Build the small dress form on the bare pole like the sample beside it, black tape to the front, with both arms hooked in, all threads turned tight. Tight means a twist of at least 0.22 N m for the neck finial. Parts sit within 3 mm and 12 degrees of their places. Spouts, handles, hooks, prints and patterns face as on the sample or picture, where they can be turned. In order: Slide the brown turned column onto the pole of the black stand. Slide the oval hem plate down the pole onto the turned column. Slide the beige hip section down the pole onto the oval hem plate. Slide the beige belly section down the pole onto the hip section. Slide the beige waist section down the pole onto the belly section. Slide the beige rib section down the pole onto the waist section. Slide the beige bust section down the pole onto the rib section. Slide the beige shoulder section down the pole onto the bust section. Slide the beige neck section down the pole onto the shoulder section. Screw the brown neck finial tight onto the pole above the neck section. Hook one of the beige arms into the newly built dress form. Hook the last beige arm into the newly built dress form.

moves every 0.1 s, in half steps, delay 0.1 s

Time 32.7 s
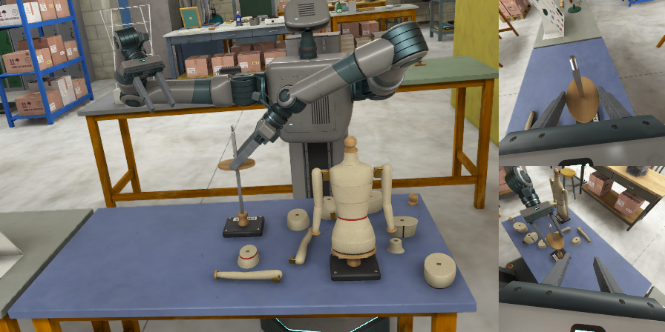C521 R428587610540574446419500441059e383591709 L477637600429570509512500599079e598552569

L502650502e486668457
L502644502e491662468
L502628502e491636480
L502608502e495612488
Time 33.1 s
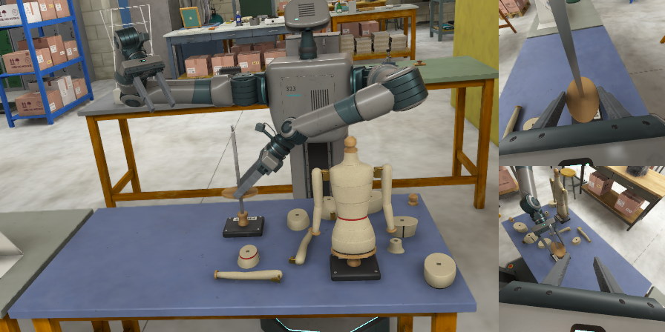C521 R428587610540574446419500441059e383591709 L477660600428569508512500599079e596578561

L502582502e496582494
L502558502
L502534502
hold
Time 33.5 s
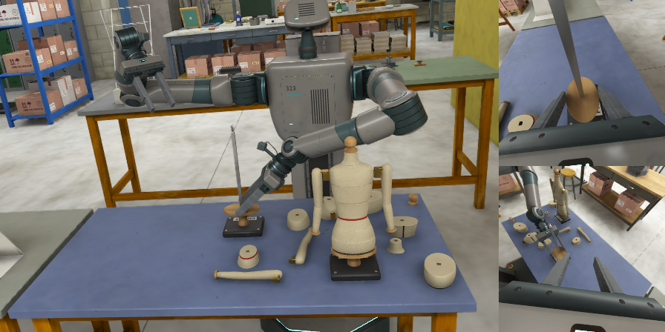C521 R428587610540574446419500441059e383591709 L477674600428569508512500599079e596594559

hold
hold
hold
L502498502500500500521
hold
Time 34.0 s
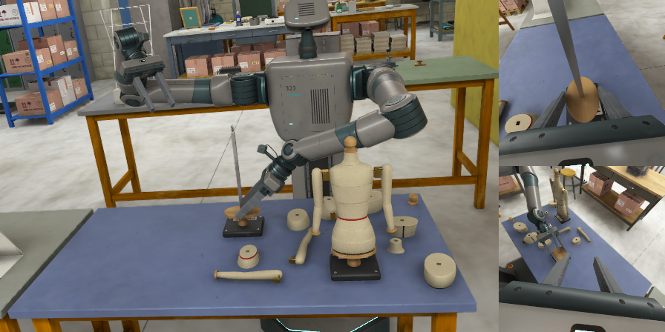C521 R428587610540574446419500441059e383590710 L477675600429569508512500599079e596596559

hold
hold
L512490499
L530476499
L560462491e558462497
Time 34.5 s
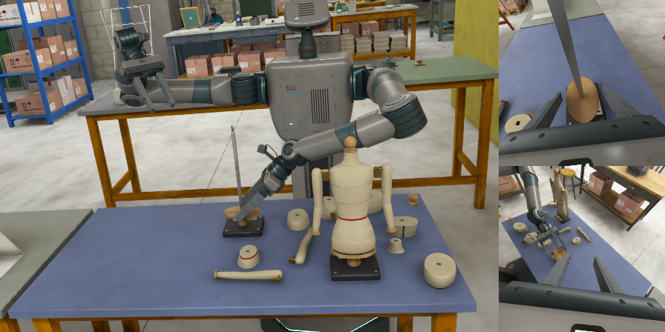C521 R428587610540574446419500441059e383590710 L477675600429570508512500599100e596596559

L595450484500498500500e594448500
L627458468500488500500e628456504
L650476453500474498500
L659506437500460494500
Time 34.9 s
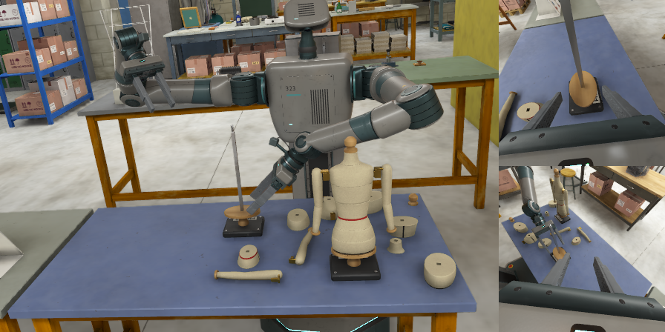C521 R428587610540574446420500441059e383591709 L489669598428570507510500600100e609590559

L661534425502450492500e663556527
L660550415502444492500e656564539
L660552409502440492500e652558547
L662540401502438492500e645540556
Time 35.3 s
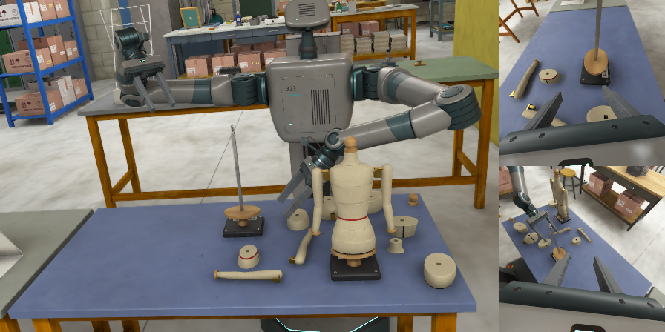C521 R428587610540574446419500441059e383591709 L514672586431572490486500599100e635596563

L661526395502438492500e639520562
L661510391504438492500e629500566
L661498389504438492500e617482567
L661486389506438492500e603472567
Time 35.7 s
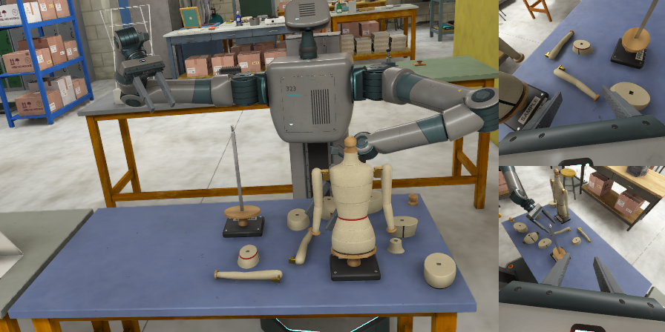C521 R428587610540574446420500441059e383591710 L539677570441575470454500589100e658601572

L659478387506438492500e597468566
L657474385506438494500e585468566
L655474383506438494500e569474559
L655478383506440494500e558474553
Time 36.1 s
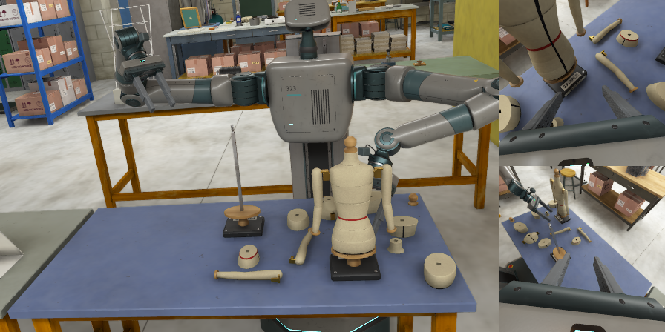C521 R428587610540574446419500441059e383591709 L564675552456578455428499569100e674597583

L651484381506444496500e548482548
L643490383504454496500e542482542
L629496390502470498500
L610498401500484498500
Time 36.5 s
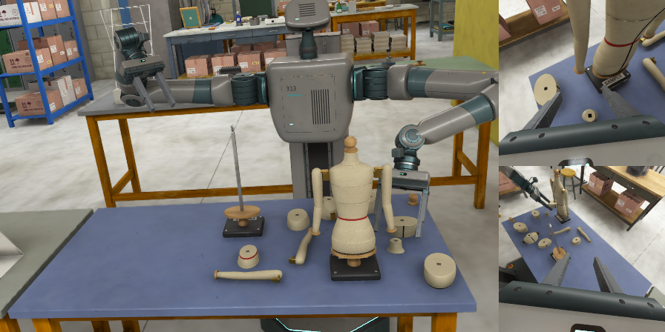C521 R428587610540574446419500441059e383591709 L587672533473581447410499544100e683593592

L590502416500492498500
L569504433
L550502452
L533502469
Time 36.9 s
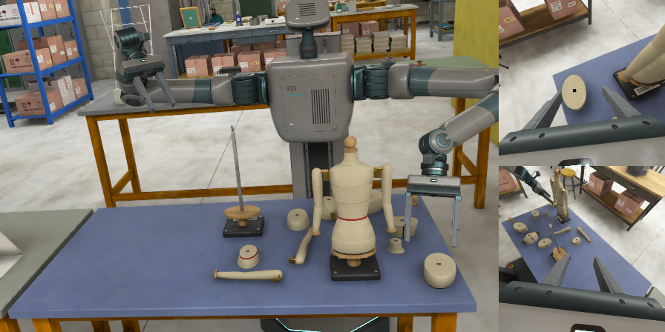C521 R428587610540574446419500441059e383591710 L603672519478581446407500537100e688593596

hold
hold
hold
hold
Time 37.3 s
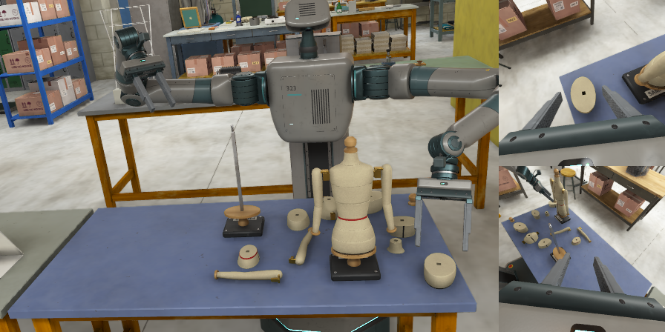C521 R428587610540574446419500441059e383591710 L607673515478581446407500537100e688593597

hold
hold
hold
L498500502
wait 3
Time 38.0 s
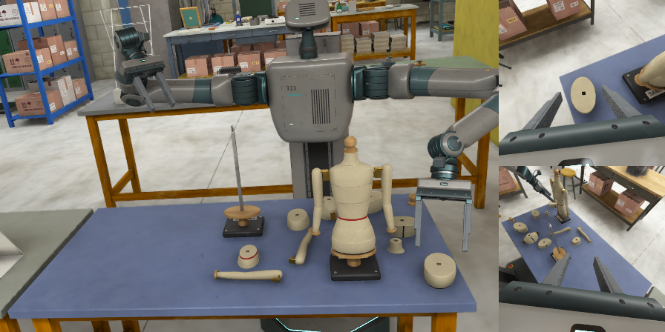C521 R428587610540574446419500441059e383591710 L606673515478581445407500537100e688593597

hold
L498518496
L496542490e481510479
L493564484
L491572480
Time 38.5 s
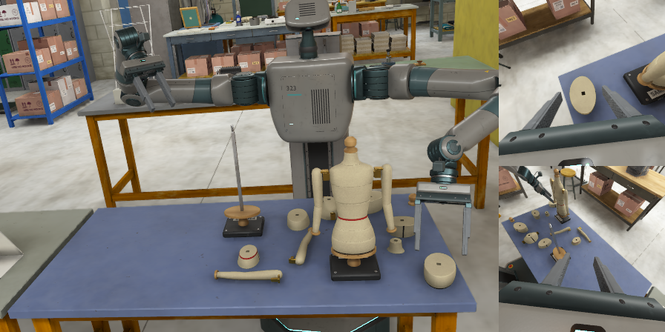C521 R428587610540574446419500441059e383591710 L606677514478581446407500537100e687594596

L491566482
L493554486
L496534492
hold
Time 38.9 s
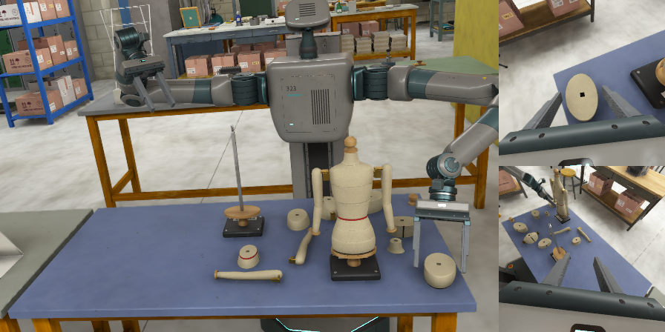C521 R428587610540574446419500441059e383591709 L604687511478581446407500537100e684598592

hold
L500498502500500500464
L500498502
hold
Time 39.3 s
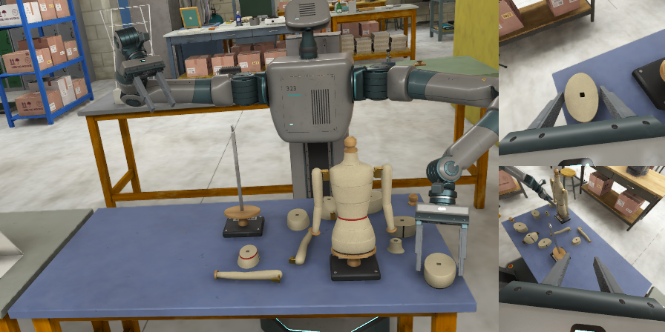C521 R428587610540574446419500441059e383591709 L604688511479581446407500537075e683599591

hold
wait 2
L509486520
L514472539
L519448569e546482548
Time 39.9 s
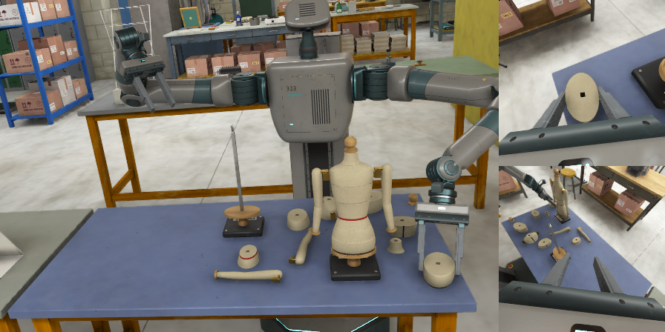C521 R428587610540574446419500441059e383591709 L605688512479581446407500537075e683599591

L514426593e551476562
L493406610500502502500e549470560
L465392616500508502500e532468545
Re500500496 L433386609500518500500
